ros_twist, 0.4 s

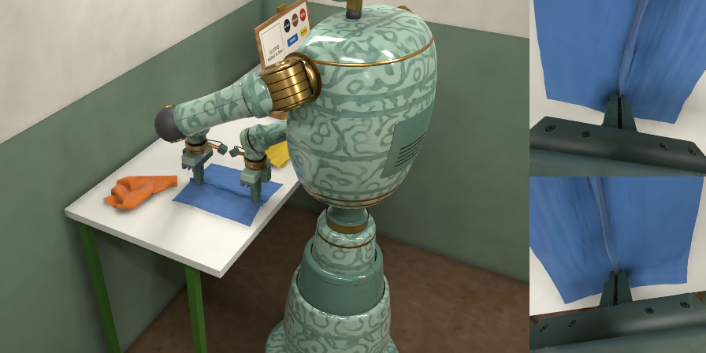R 253 127 13, 0 1 -100, 29 -96 -1, 3. L 449 186 13, 1 0 -100, -30 96 -1, 3. Base. Camera -742 1128 1075, 57 -59 -57, -72 -69 0

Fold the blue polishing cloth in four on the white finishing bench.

right_twist: {linear: {x: 0.000, y: 0.002, z: 0.017}, angular: {x: 0.00, y: 0.00, z: 0.00}}
right_gripper: {position: 0.005}
left_twist: {linear: {x: 0.000, y: 0.003, z: 0.019}, angular: {x: 0.00, y: 0.00, z: 0.00}}
left_gripper: {position: 0.006}
cmd_vel: {linear: {x: 0.000, y: 0.000}, angular: {z: 0.000}}
